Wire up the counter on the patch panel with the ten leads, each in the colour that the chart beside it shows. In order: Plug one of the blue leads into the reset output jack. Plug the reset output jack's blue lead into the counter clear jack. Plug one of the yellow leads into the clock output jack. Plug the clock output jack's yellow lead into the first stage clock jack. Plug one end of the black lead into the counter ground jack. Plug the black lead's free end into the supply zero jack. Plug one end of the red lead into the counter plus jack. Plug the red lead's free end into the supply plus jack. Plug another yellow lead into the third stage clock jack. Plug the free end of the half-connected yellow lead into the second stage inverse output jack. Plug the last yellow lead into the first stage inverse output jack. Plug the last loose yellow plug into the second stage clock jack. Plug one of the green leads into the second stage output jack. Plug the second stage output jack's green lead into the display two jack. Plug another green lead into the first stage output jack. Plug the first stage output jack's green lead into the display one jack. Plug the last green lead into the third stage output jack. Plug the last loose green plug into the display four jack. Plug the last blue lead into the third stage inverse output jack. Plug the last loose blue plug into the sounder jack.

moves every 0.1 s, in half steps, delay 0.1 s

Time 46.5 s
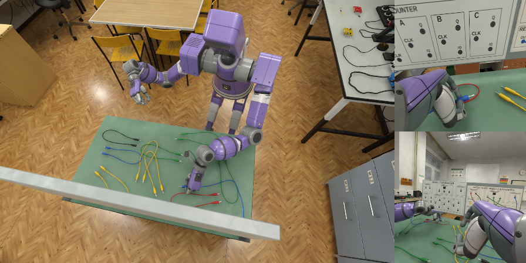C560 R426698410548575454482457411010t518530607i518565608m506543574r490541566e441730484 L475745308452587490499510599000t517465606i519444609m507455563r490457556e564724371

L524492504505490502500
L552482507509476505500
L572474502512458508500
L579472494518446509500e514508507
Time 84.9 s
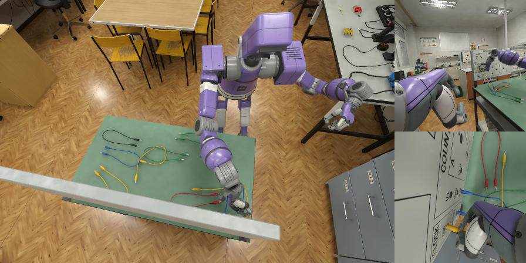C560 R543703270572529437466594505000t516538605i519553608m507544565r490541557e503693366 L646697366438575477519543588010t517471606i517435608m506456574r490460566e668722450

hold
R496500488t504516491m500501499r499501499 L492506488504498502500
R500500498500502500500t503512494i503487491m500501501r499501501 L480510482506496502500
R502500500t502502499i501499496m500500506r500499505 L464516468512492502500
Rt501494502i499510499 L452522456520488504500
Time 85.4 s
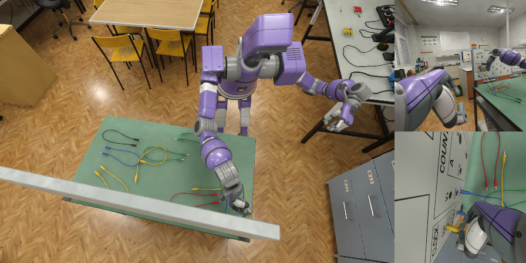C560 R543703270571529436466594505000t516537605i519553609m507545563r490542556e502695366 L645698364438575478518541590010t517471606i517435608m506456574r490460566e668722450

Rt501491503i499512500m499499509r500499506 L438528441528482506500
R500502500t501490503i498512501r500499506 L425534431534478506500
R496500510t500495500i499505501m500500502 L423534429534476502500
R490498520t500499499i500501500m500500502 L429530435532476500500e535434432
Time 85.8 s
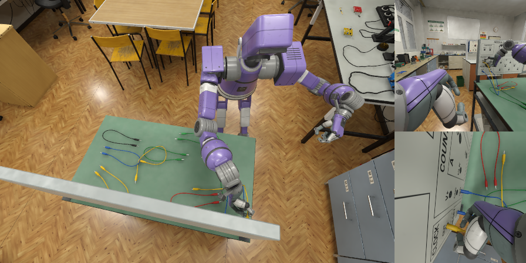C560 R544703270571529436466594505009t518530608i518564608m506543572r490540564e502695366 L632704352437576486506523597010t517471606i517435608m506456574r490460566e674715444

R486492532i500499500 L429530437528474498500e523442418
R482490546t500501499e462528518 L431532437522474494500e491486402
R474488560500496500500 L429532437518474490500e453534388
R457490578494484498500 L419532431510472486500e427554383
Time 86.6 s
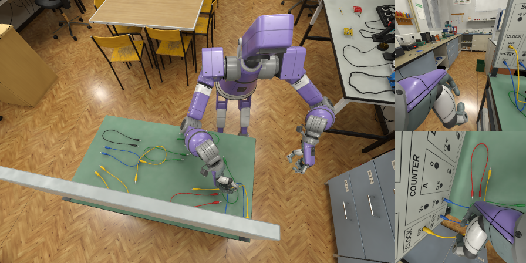C560 R529700296582523447468594492010t518529606i518565608m506543574r490540566e481710380 L600719323451586483469501595010t517471606i517435608m506456574r490460566e661715404

R437498579454448502500 L452520462490490494500
R445498568450454506500 L476512480494494498500
R448498562446460510500
R450498558444464514500
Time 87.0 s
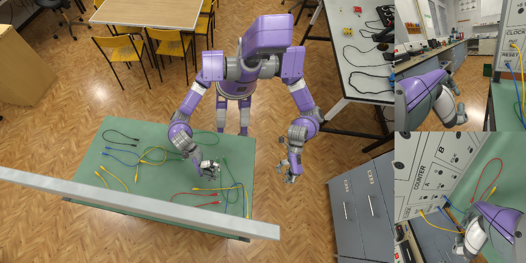C560 R514699316597512478477581446010t518529606i518565608m506543574r490540566e464720401 L590724313458587473462510592010t517471606i517435608m506456574r490460566e649720396

R454498554444468518500 L500500500
R456498552442472522500
R460496550444474526500
R460496552446476530500
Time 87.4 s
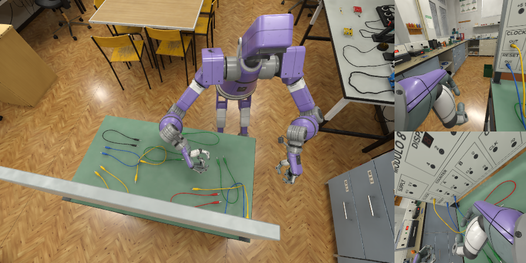C560 R505698326598518492483553417010t518529606i518565608m506543574r490540566e461723411 L590724313458587473462510592010t517471606i517435608m506456574r490460566e649720396

R460494554444478534500e496516546
R460494554446480536500e500516542
R460494556448482538500
R460494558450482540500
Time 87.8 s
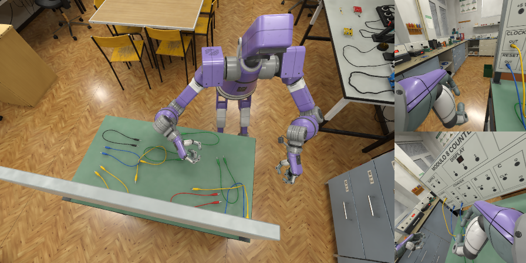C560 R496698338592539495490512401010t518529606i518565608m506543574r490540566e459726421 L590724313458587473462510592010t517471606i517435608m506456574r490460566e649720396

R458494562452482544500
R455494568454482546500
R453494574456482546500
R455494570464484540500
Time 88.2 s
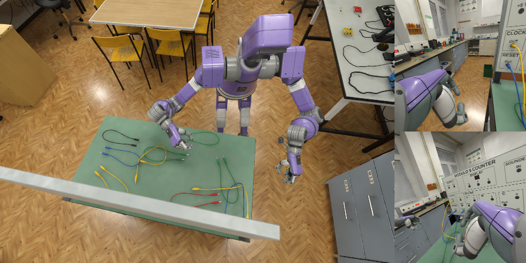C560 R486698351577563487504475403010t518529606i518565608m506543574r490540566e458728431 L590724313458587473462510592010t517471606i517435608m506456574r490460566e649720396

R462496560474488530500
R476498536486492518500
hold
hold
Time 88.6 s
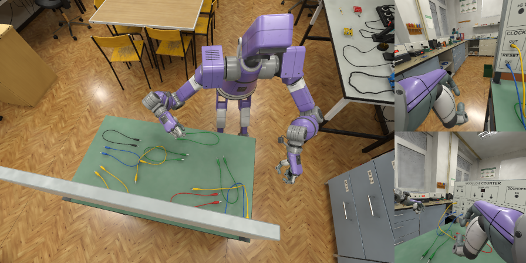C560 R477697363562575478520458412010t518529606i518565608m506543574r490540566e458729438 L590724313458587473462510592010t517471606i517435608m506456574r490460566e649720396

hold
B500500499
B500497493
B500493479
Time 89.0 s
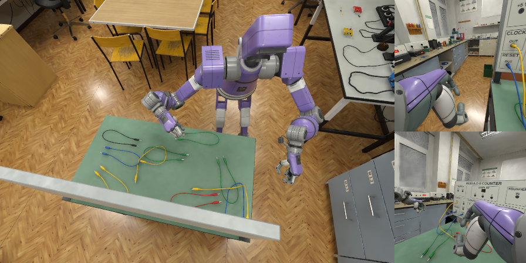C560 R477697363562575479521458412010t518529606i518565608m506543574r490540566e458728438 L590724313458587473462510592010t517471606i517435608m506456574r490460566e649720396

B499488463
B499483449
B498479440
B498477431
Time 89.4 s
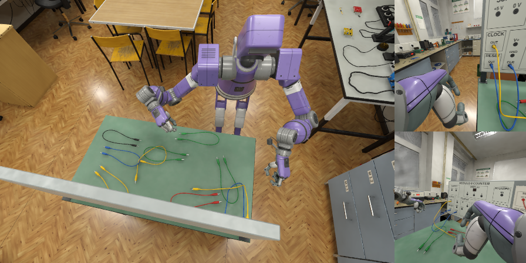C560 R464697372560575473512458410010t518529606i518565608m506543574r490540566e452728448 L571724311456587477471510595010t517471606i517435608m506456574r490460566e638720388

B498476428
R500500502 B498477431
B498479437
B499482446
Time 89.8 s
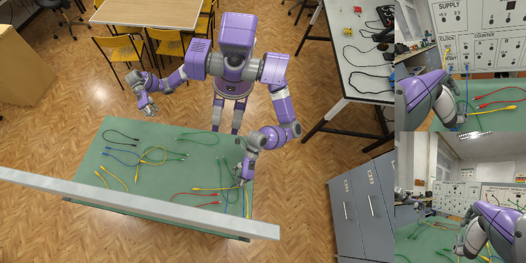C560 R435697398552575460491458410010t518529606i518565608m506543574r490540566e441729477 L526724314452587488493510599010t517471606i517435608m506456574r490460566e606720372

B499486458
B499491474
B500496489
hold
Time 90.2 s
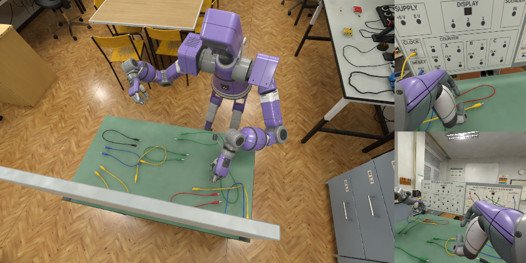C560 R425697412548575454481458411010t518529606i518565608m506543574r490540566e439729487 L505724319451587493504510599010t517471606i517435608m506456574r490460566e594720369

hold
hold
hold
hold
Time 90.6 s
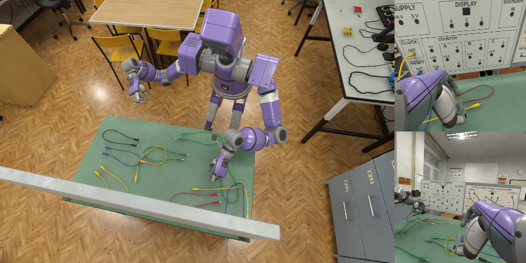C560 R425697412547575454481458411010t518529606i518565608m506543574r490540566e439729487 L505724319451587493504510599010t517471606i517435608m506456574r490460566e594720368

hold
hold
L483514488
L465530477
L455542471500498500500
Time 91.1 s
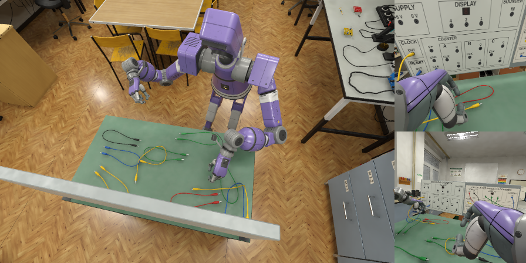C560 R425697412547575454481458411010t518529606i518565608m506543574r490540566e439729488 L504725318451587493504510599010t517471606i517435608m506456574r490460566e593721368

L454550469
L455556471
L458562473
L467562478500498500500
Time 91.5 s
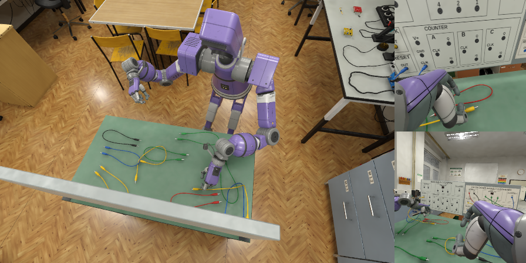C560 R425697412547575454481458411010t518529606i518565608m506543574r490540566e439729488 L495735312451587493504510599010t517471606i517435608m506456574r490460566e584723369

L479558484
L487550491e491510509
L493542495e497508508
L496530497e499506507
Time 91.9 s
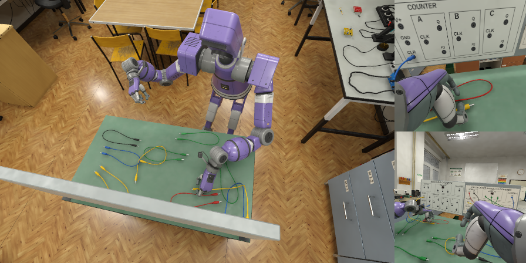C560 R425697412547575454481458411010t518529606i518565608m506543574r490540566e439729488 L489747308451587493503510599010t517471606i517435608m506456574r490460566e579726371

L498524501
L500518500
L500518500t500498500i500503500
L500514500t500495500i501505500
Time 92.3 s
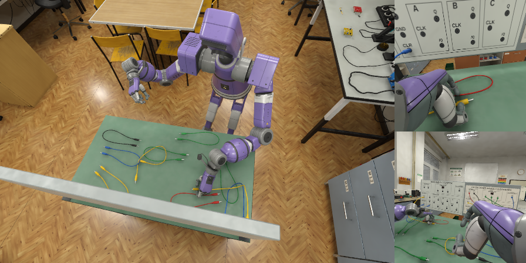C560 R425697412547575454481458411010t518529606i518565608m506543574r490540566e439728488 L489753308451587493503510599010t517471606i517435608m506456574r490460566e578727372

L500510500i501505500
L500506500i501506500
Lt500498500i500505500
L500502500i500505500
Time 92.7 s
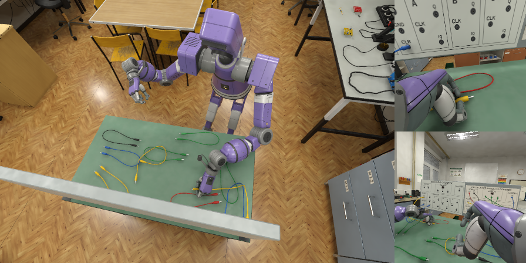C560 R425697412547575454481458411010t518529606i518565608m506543574r490540566e439728488 L489755308451587493503510599002t517466606i519442608m506456574r490460566e578728373

L500504500t500498500i500506499
L500506500t501500499i501503498
Lt501494496i502508495m500500498r500500498
L501498502t502488493i503512492m500500497r500500497
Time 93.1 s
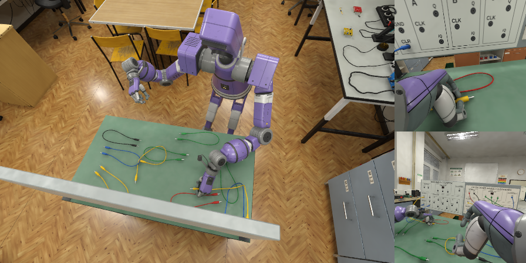C560 R425697412547575454481458411010t518529606i518565608m506543574r490540566e439728488 L489756307451587493503510599001t517466607i518444609m506456574r490460566e578728373

L501488502t502484492i503515491m500500497
L500488500t501486493i503514492m500500497r500500497
Lt501491496i502510495m500500497r500500497
Lt501493496i502508495m500500497
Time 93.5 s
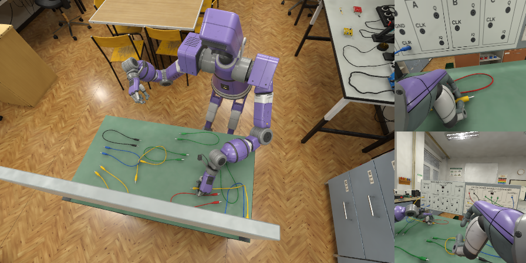C560 R425697412547575454481458411010t518529606i518565608m506543574r490540566e439728488 L489754308451587493503510599000t518466606i519445609m506456571r490460563e578728373

Lm500500497r500500497
L500496500t501491495i502509494m500500497
L500488500t501489494i502511493m500500497r500499497
L500476500498498501500m500500497
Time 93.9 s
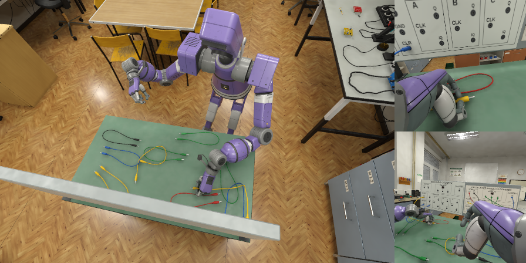C560 R425697412547575454481458411010t518529606i518565608m506543574r490540566e439728488 L489754308451587493503510599001t518466607i520445609m506456567r490460559e578728373

L502458499500498500500m500500497r500499498
L505438497503494501500m500499498r500499498
L515426486512478507500e492478479
L525424479522462514500r500499499
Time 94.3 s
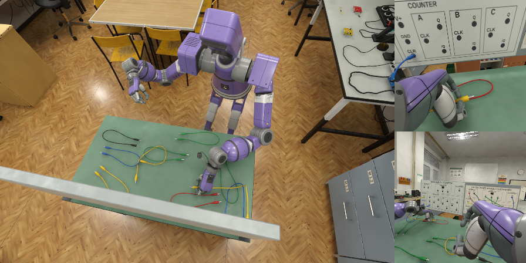C560 R425697412547575454481458411010t518529606i518565608m506543574r490540566e439728488 L489745307451587492500510600001t518466606i519445609m506456563r490458557e578726371

L529438477527452516500t501487493i503512492r500499500
L527454483530448517500t501485491i503515490
L528464484531444518500t502483490i504517488
L528474489531444518500t502480488i504518486
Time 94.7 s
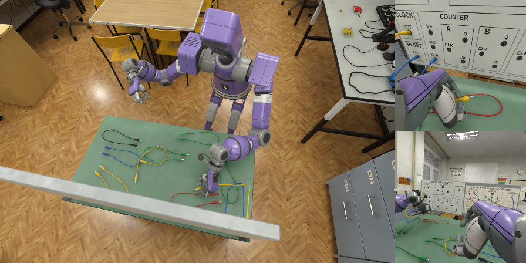C560 R425697412547575454481458411010t518529606i518565608m506543574r490540566e439729488 L495731303443582490468489594001t518466606i519445609m506455563r490457556e573722368

L526478490531446518500t503478486i505520484e466488494
L524478491531444518500t503476484i505522482e465484492
L526476490531444518500t503478485i505521483e473476486
L525474488531446518500t503477485e482466480
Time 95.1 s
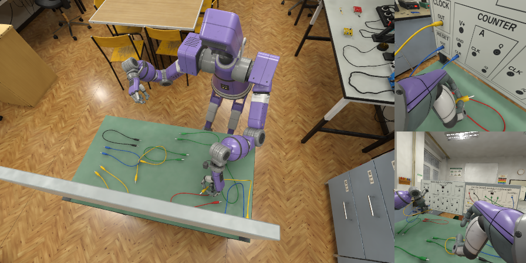C560 R425697412547575454481458411010t518529606i518565608m506543574r490540566e439729488 L500726301437576483437463568001t518466607i519445609m506455563r490457556e565720366

L526468476531444518500t503478485m500500499e488452470
L524464466528448517500e488442466
L520462455525456515500t503476484i505522482e490436465
L513468449519468511500e484438472
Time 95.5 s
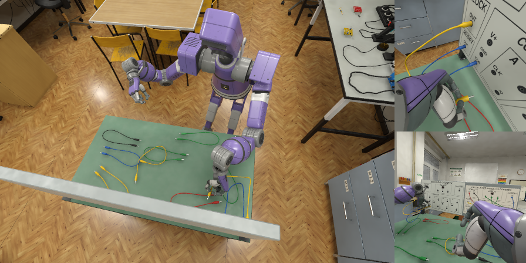C560 R425697412547575454481458411010t518529606i518565608m506543574r490540566e439729488 L506719296435571474424442529001t518466607i519445609m506455562r490457556e562711361

L504480449509482505500e482448480
L494492456e487456486
L494500469500500500500e495468489
L497498479e501478493
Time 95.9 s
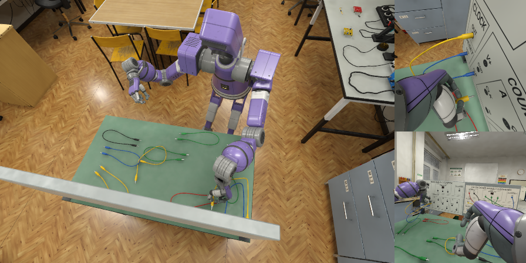C560 R425697412547575454481458411010t518529606i518565608m506543574r490540566e439729488 L507715285436570470424436512000t518465607i519445609m506455562r490457556e559699356

L498500487t503478485i505521483e500490496
Lt502482489i504518487r500499499e499494498
L497500499t501487492i503514491m500499499r500499498
Lt501489493i503512492r500499499
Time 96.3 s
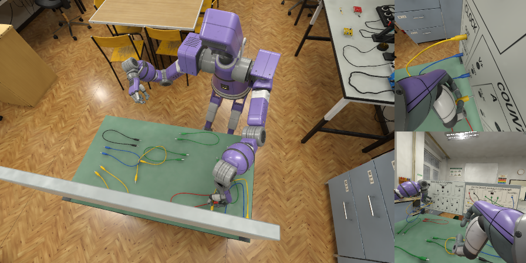C560 R425697412547575454481458411010t518529606i518565608m506543574r490540566e439728488 L507714282435570470424436512001t518465607i519445609m506455562r490457556e559695355

L500502500
Lm500500501r500500501
hold
hold
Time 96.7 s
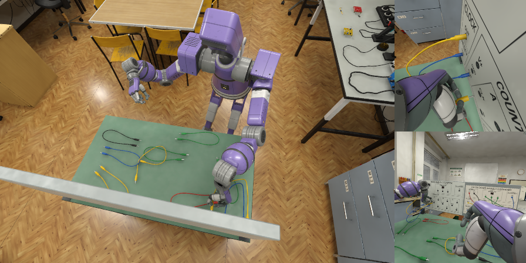C560 R425697412547575454481458411010t518529606i518565608m506543574r490540566e439728488 L507715282435570470424436513001t518466606i518445609m506454562r490456555e558695355

L501500497
L500500491499502498500
L498500487497504499500
L498500486
L498500486
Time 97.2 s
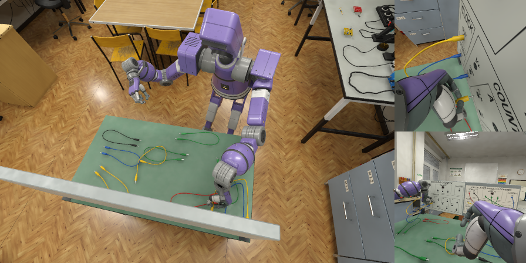C560 R425697412547575454481458411010t518529606i518565608m506543574r490540566e439728488 L506715280435570470424436514001t518466606i518445609m506454562r490456555e558694355

L497500488
L498500492
L499500494500498500500
L500500496
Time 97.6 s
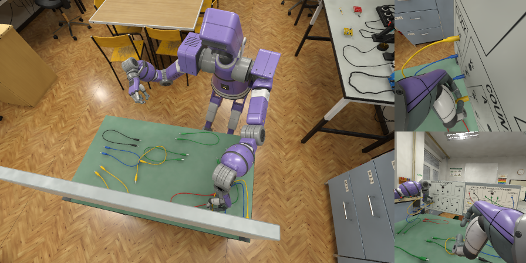C560 R425697412547575454481458411010t518529606i518565608m506543574r490540566e439728488 L506715278435570470424436515001t518466606i518445609m506454562r490456555e557692354

hold
L499500498
hold
hold
L498500496496498502500t501488493i503513491r500501500
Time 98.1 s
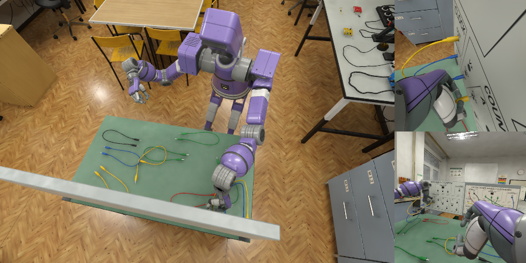C560 R425697412547575454481458411010t518529606i518565608m506543574r490540566e439728488 L506715277435570470424436514001t518466606i518445609m506454562r490456555e556691354

L497500490495496503500
L496500487493494503500t501485492i503515490
L495500485492494502500t502483490i504517487
L497500488t503481488i505519485
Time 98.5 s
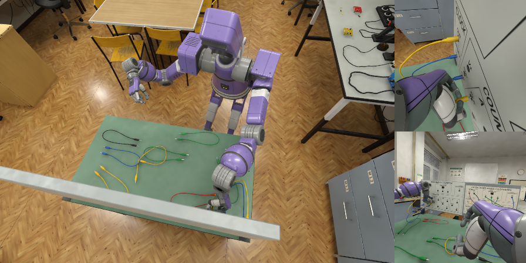C560 R425697412547575454481458411010t518529606i518565608m506543574r490540566e439728488 L506714276435568466425436514001t517465606i519445609m506454562r490457556e556692354

L497498490498498501500t504479487i505521483
L498500492t505477485i506523481
hold
hold
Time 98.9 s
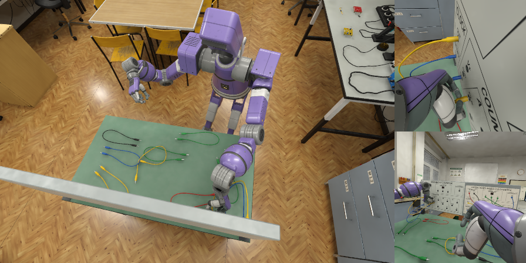C560 R425697412547575454481458411010t518529606i518565608m506543574r490540566e439728488 L505715275436567464425436514001t516465606i518444609m506454562r490457556e556692355

L499500494t504478486i505522482
L501500497t502489494i502512493
L501500502t500501500i500501500
Li500499500
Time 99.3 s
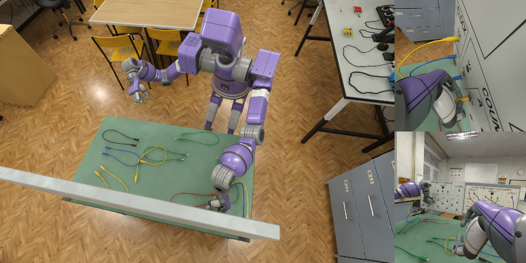C560 R425697412547575454481458411010t518529606i518565608m506543574r490540566e439728488 L505715275436567463425436514001t516465606i521444609m506454562r490457556e556692355

L499498503502500499500t500502500i498498500
L501500506t500503500i499497499
L502500513t500504500i499497499
L503502516i498494499m500501505r500502504
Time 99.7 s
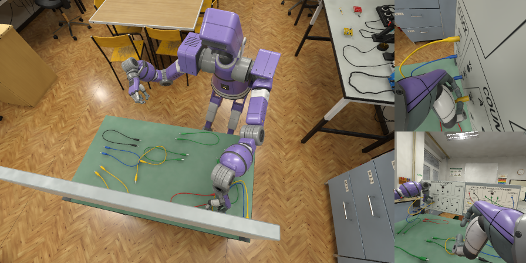C560 R425697412547575454481458411010t518529606i518565608m506543574r490540566e439728488 L505715276436568464425436513005t516468606i519442609m506454562r490457556e556693355

L503500516t501500500m500502507r500503506
L502504513i499497499m500501508r500503507
L498504510m500501507r500501506
Lr500500504
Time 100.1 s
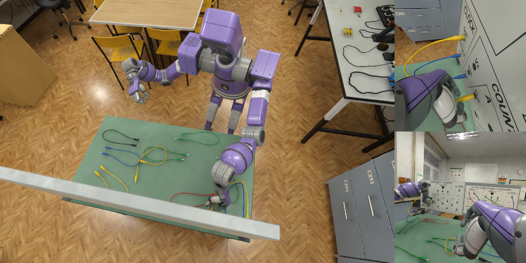C560 R425697412547575454481458411010t518529606i518565608m506543574r490540566e439728488 L506715279436568464425436513008t517469606i518437608m506456570r490460562e558696355

Li500501500m500500502r500499503
Lt500497500i500503500m500500502
Lt500495500i500505500r500500501
Li500505500
